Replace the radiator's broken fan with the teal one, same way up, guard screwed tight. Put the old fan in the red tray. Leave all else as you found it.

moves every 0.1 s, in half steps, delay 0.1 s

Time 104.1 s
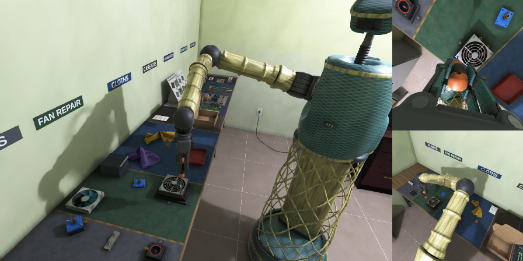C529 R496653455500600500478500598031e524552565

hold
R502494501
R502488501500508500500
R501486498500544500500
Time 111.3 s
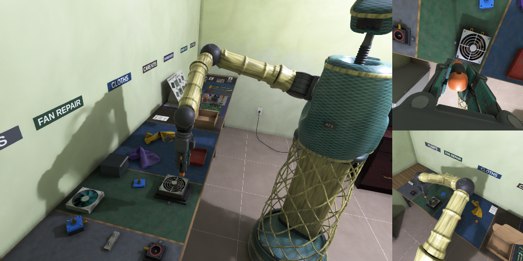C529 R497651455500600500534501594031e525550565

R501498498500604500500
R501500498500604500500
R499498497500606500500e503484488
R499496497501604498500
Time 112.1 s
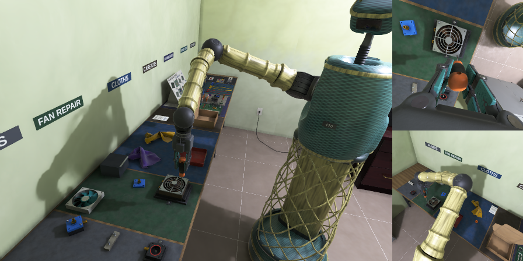C529 R496651454500600500594500467031e526543560

R500500500500606500500e505480489
R500498500500606500500
R502498501500604500500e508476488
R502498501500604500500
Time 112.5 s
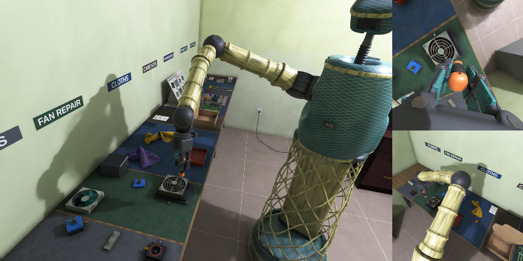C529 R495651454500600500544500410031e527538557

R502498501500606500500e510474485
R500496500500608500500
R501498503500608500500e511472481
R502498501498608499500
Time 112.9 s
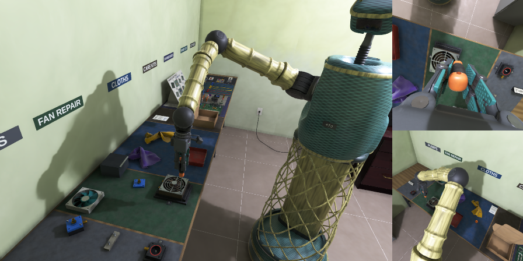C529 R495651455500600500467500406031e530533553

R504500502498610499500e513468477
R502496501500610500500e516466472
R504498500500600500500
R503498499500560500500
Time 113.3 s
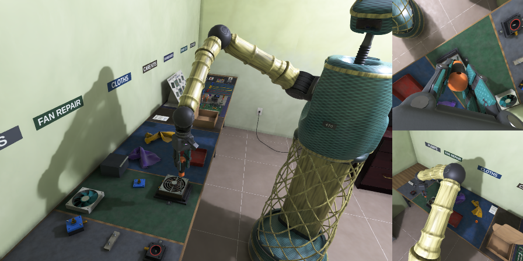C529 R496651455500600500409500459031e533526549

R501496498500520500500
hold
R502500501
R503500499500500500500
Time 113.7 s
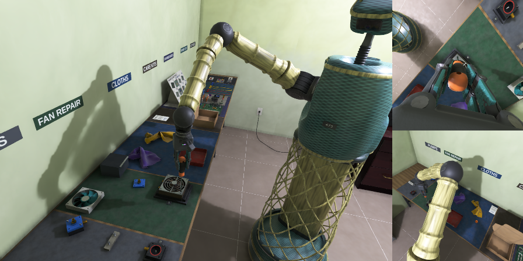C529 R496651455500600500403500475031e534523546

R503498499
R503504499
R502514501e494512499
R500516500500472500500e488522507
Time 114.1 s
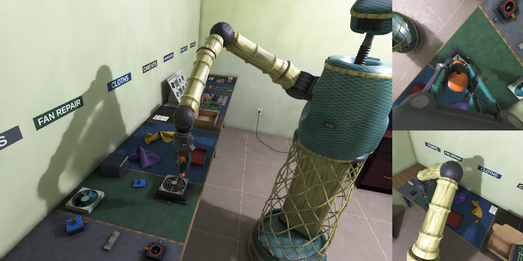C529 R496652455500600500403500475031e534523545

R499508497500428500500e484532523
R499506497500400500500e482538529
R500506500500392500500
R498506499498390499500e483538530
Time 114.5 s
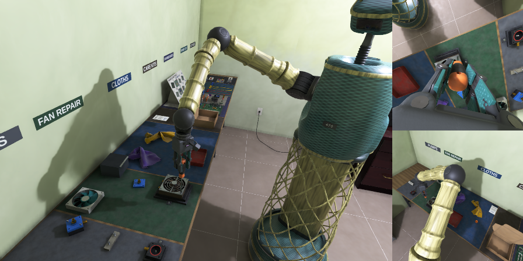C529 R496653455500600501430500429031e531528549

R499506497499388502500e485540531
R501504498497388501500
R501504498497392501500e489532523
R502504496497394501500
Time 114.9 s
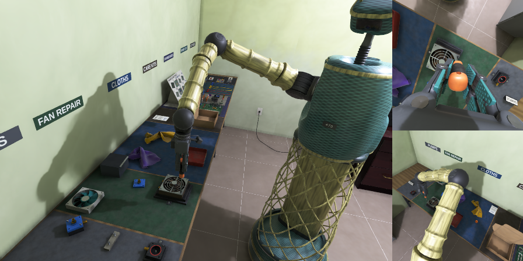C529 R496653455500600501503501400031e529535554

R502504496499394502500e490530520
R504504497497394501500
R503504499498394499500e492526521
R503504499498394499500
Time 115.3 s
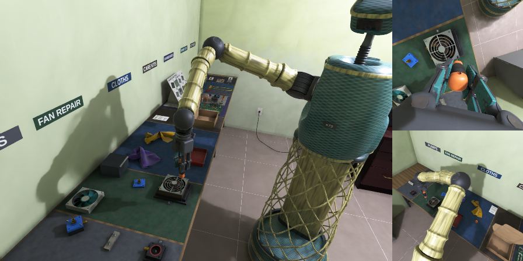C529 R496653454499600501572501431031e527540557

R503504499498394499500e492526516
R503504499498394499500
R504504500498394499500e495524515
R504504500498394499500
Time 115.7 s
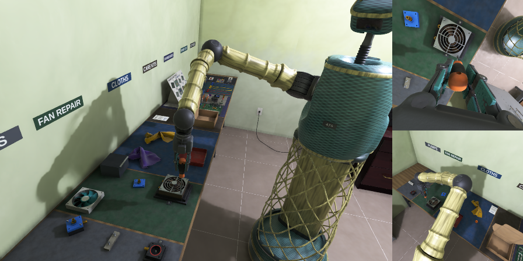C529 R496653454500600501600500502031e526545560

R504504500498396499500e495524515
R504504502500394500500
R504504502500394500500e496520513
R502504501500394500500
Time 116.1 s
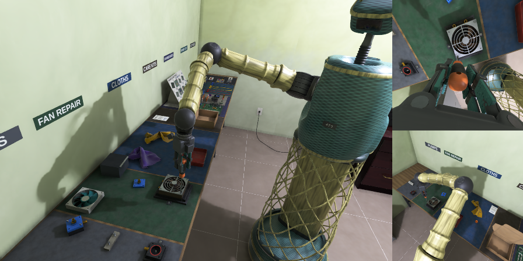C529 R497653454499600500569500572031e525548562

R501504503501394498500e497520512
R501504503501394498500
R501504503500396500500
R502504501500426500500e497512505
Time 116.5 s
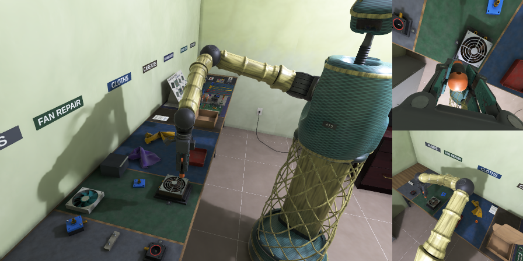C529 R497653455499600500499500600031e524552564

R502504501500466500500
hold
hold
R500496500
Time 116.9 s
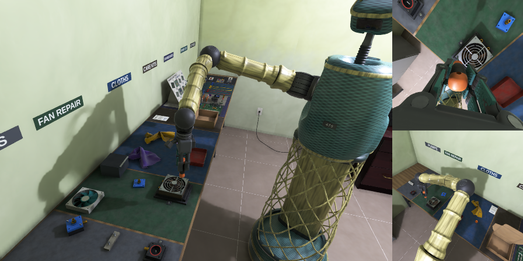C529 R497653455499600500475500597031e524553565

R501488498501508498500
R501486498501544498500
R504492497500582500500e503488495
R504498497500600500500e503488495
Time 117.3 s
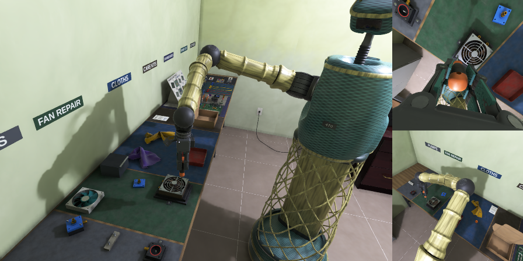C529 R496651455500600500497500600031e524552565

R502500496500604500500e502488492
R500498496500606500500
R501498498500604500500e503486490
R501496498500604500500
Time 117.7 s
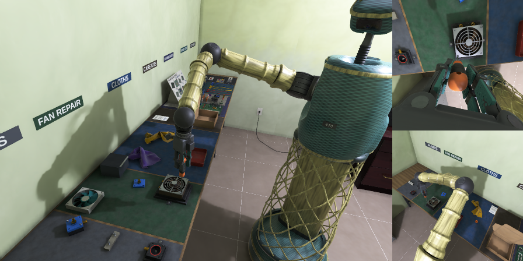C529 R496651454500600500568500574031e525549563

R500498500500604500500e503486493
R499498497500604500500
R499500497500604500500e503484488
R500498500500606500500
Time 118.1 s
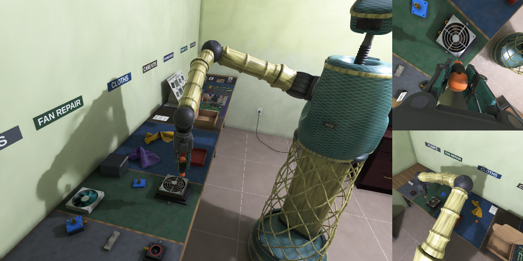C529 R496651454500600500600500506031e526545561

R500498500500606500500e504484491
R500496500498604499500
R500498500498604499500
R500498500500606500500e506478487
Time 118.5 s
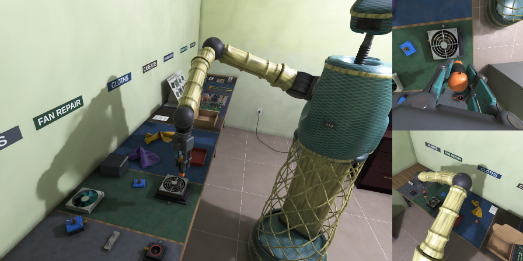C529 R496651454500600499575500434031e527542559

R502498501501604498500
R501500503501604498500e507478486
R501498503500606500500
R502498501500608500500e511472483
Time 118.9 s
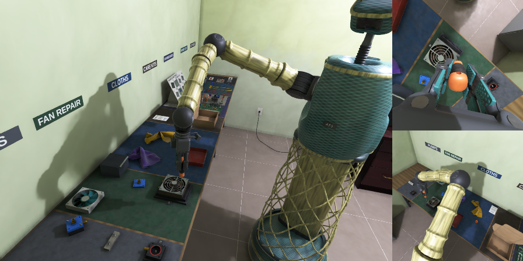C529 R495651455500600500507500400031e528537556

R504498500500610500500
R502498501500610500500e512470479
R502496501500610500500
R504498502500608500500e515466474
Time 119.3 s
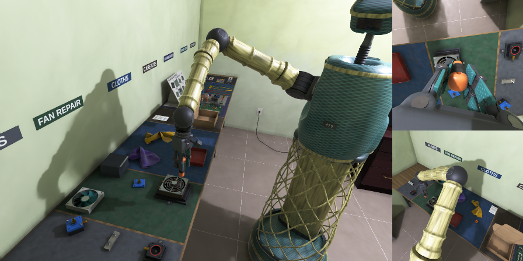C529 R496651455500600500432500427030e531530552

R504498500500600500500
R503498499500560500500
hold
R500498500500502500500
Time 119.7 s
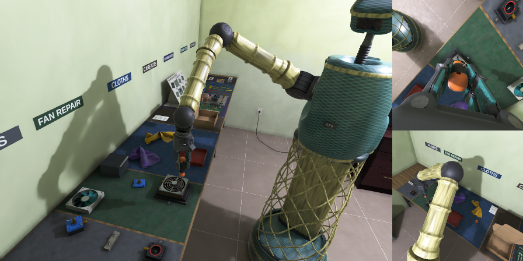C529 R496651455500600500403500475031e534523546

hold
R502500501
hold
R503504499
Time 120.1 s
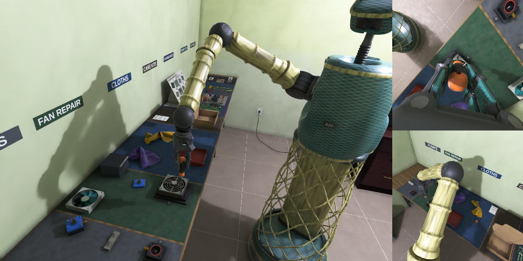C529 R496651455500600500403500475031e534523546

R501512498e496512500
R500514500500472500500e491520509
R500508500500428500500e484532523
R500506500500400500500e483538532
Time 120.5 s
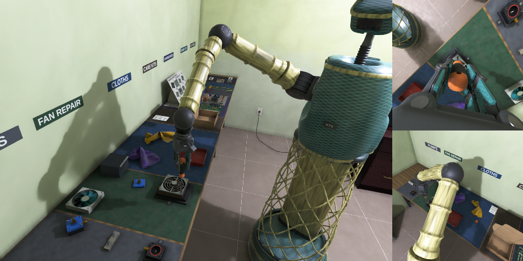C529 R496653455500600500408500461031e533525547

R498506499500390500500
R498506499500390500500e484538528
R499506497500390500500
R501506498499390502500e487534523
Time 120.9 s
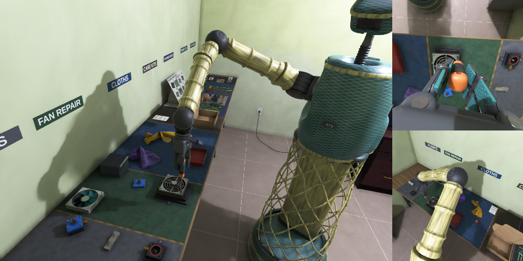C529 R496652455500600501463501407031e530532552

R501506498499392502500
R501506498498392499500e490532522
R502506496500392500500
R504506497500394500500e491528518
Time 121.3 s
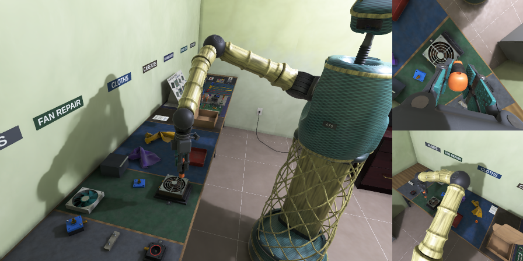C529 R495652455500600501541501409031e528538556

R503506499499394502500
R503504499498394499500e493526519
R503504499498394499500
R503504499500392500500e494524513
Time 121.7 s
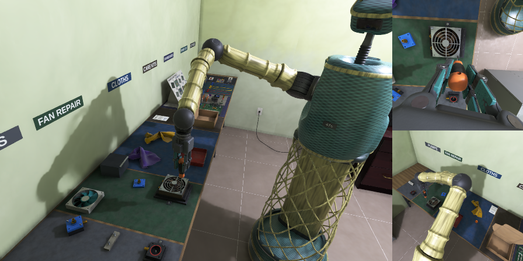C529 R496652454500600500593500464031e526543559

R504504500500394500500
R504504500500394500500e496522513
R504504502500394500500
R502504501500394500500e496520513
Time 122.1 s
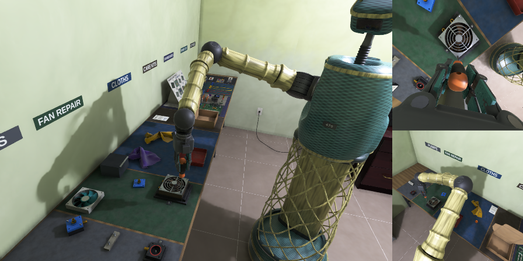C529 R496652454499600500592500540031e525547561

R502504501500394500500
R502504501500394500500e496520509
R502504501500394500500
R501504503500394500500
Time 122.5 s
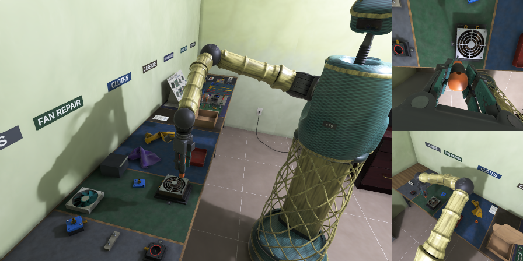C529 R497652455500600500537500593031e524550563

R501504503500396500500e497516510
R502504501500424500500
R502504501500466500500
R503504499500492500500
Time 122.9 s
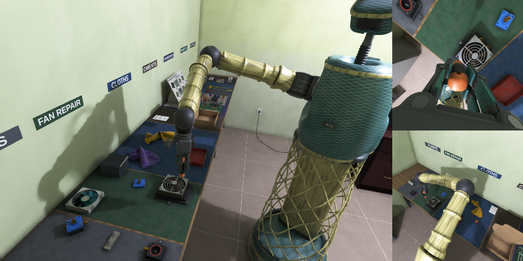C529 R496652455500600500476500597030e524553565

hold
hold
R500498500
R500490500
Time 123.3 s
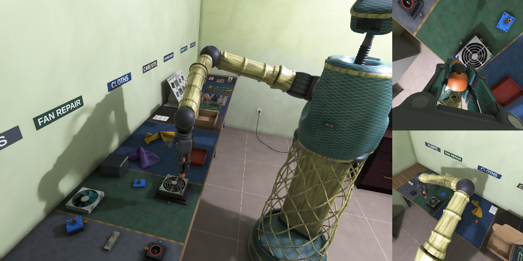C529 R497652455500600500475500597030e524553565

R501488498500530500500
R504490497500572500500e502490496
R504496495500598500500e502488492
R502500496500604500500
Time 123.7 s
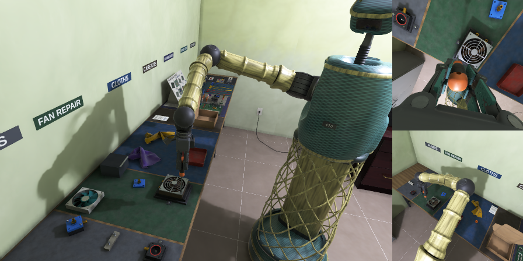C529 R497651455500600499510501600030e524552565

R499500497500604500500e503486490
R501498498500604500500
R501498498500606500500e502490492
R502496496500606500500
